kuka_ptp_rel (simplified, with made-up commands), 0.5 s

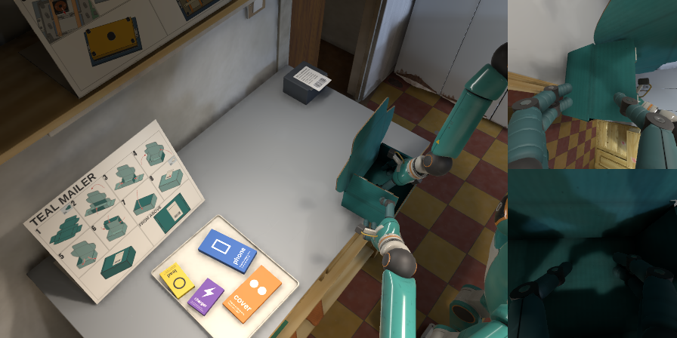R joints 133 24 -133 112 60 -45 -143, 493 -41 862, 54 -4 -84, 5 -100 8, 59, tips 0 -38 145, 12 37 146, -12 38 146. L joints 30 74 -29 137 -128 33 0, 426 131 941, 55 -68 -49, 4 -57 82, 60, tips 0 40 146, 12 -37 147, -12 -37 146. Torso joints 457. Base. Camera 249 835 2008, 40 -45 -80, -76 -65 -1

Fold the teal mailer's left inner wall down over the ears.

R: PTP_REL {A1 -0.03, A2 0.06, A3 -0.05, A4 -0.02, A5 -0.05, A6 0.07, A7 -0.02}
R: GRIP(69.8)
R: SET_thumb({thumb_x 0.0, thumb_y 1.0, thumb_z 0.3})
L: PTP_REL {A1 6.72, A2 -9.94, A3 -3.16, A4 -2.33, A5 -5.08, A6 9.23, A7 2.06}
L: GRIP(71.8)
L: SET_thumb({thumb_x 0.0, thumb_y 3.2, thumb_z -0.3})
L: SET_index({index_x 0.0, index_y -2.6, index_z 0.0})
L: SET_middle({middle_x 0.0, middle_y -1.6, middle_z 0.0})
